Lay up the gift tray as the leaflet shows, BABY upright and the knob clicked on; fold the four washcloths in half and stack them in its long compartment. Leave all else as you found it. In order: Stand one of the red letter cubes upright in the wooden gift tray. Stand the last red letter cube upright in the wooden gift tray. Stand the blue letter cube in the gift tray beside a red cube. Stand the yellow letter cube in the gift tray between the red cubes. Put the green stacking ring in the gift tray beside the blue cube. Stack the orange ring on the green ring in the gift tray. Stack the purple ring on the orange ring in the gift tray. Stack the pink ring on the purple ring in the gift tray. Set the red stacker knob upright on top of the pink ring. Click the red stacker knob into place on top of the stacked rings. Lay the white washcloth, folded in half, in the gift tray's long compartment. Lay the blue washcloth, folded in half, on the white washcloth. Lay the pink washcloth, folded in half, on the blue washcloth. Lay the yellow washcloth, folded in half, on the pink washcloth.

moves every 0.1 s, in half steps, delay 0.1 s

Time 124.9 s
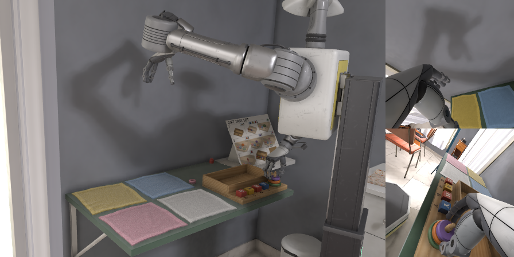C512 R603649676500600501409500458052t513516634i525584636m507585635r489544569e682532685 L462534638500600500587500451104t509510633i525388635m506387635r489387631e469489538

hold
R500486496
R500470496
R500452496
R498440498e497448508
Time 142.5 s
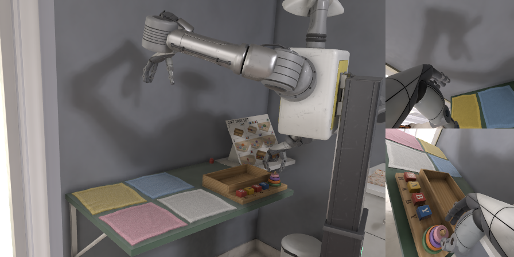C512 R602640677500600500404500527038t514524634i526578635m507578635r489543571e703557645 L462534638500600500587500451104t509510633i525388635m506387635r489387631e469489538

R438450534500526500500
R433466541500532500500
R435480539498534500500
R442490538498536502500
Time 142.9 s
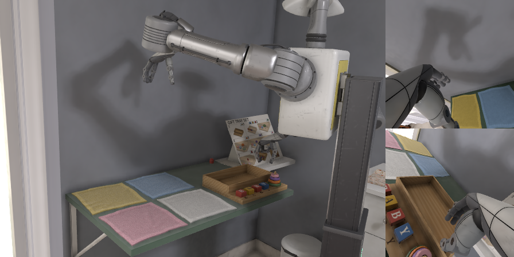C512 R590631684500600499411501545040t514523634i526579636m507579635r489543571e697566648 L462534638500600500587500451104t509510633i525388635m506387635r489387631e469489539

R446492537498536504500
R450496535498534504500
R452498535498534504500
R452498535498534504500
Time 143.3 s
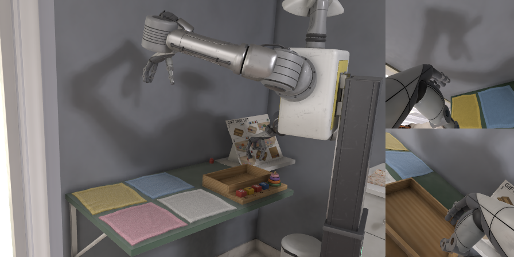C512 R578631692497600496425500566040t514523634i526579636m507579635r489543571e684581648 L462534638500600500587500451104t509510633i525388635m506387635r489387631e469489538

R454500535498536504500
R454500535498536504500
R454500535500534504500
R456500534500534504500
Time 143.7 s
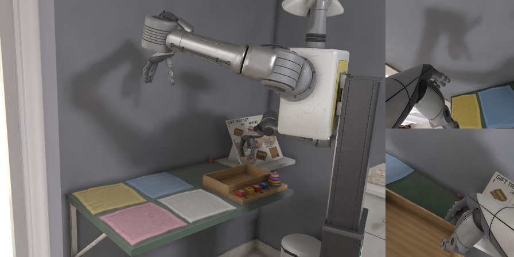C512 R569631700493600494444501583040t514523634i526579636m507579635r489543571e669592648 L462534638500600500587500451104t509510633i525388635m506387635r489387631e469489538

R456502534500534504500
R456502534500536504500
R456502536499536506500
R458502536499534506500
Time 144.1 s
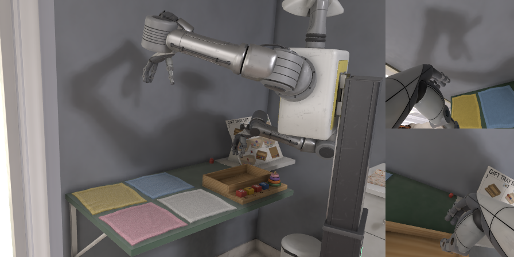C512 R559632708489599495466501594040t514523634i526579636m507579635r489543571e653601647 L462534638500600500587500451104t509510633i525388635m506387635r489387631e469489538

R458504536499534506500e421518508
R458506538502536504500
R458506540502536504500
R459506542501534506500
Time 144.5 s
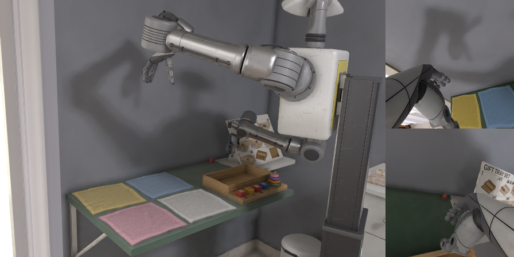C512 R550633716484599498490501600040t514523634i526579636m507579635r489543571e638605648 L462534638500600500587500451104t509510633i525388635m506387635r489387631e469489538

R459506544501534506500
R461508546503534506500
R461510548503534506500
R462514554503536506500e423486522
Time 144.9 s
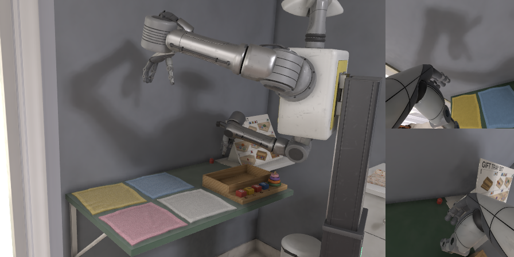C512 R542635725480598501512501599040t514523634i526579636m507579635r489543571e621606649 L462534638500600500587500451104t509510633i525388635m506387635r489387631e469489538

R464516559503536506500
R467520569503536506500
R468524575505534507500
R473528580506532505500
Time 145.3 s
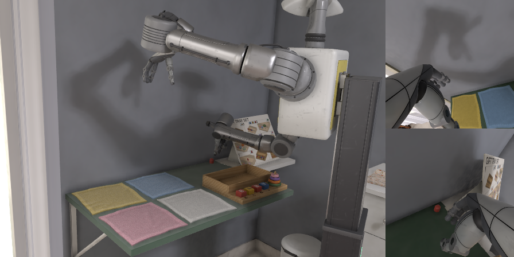C512 R533639739476597509539501592040t514523634i526579636m507579635r489543571e606603654 L462534638500600500587500451104t509510633i525388635m506387635r489387631e469489538

R479532582506532505500
R489536581506528505500
R500536574506524505500
R510532561504516502500
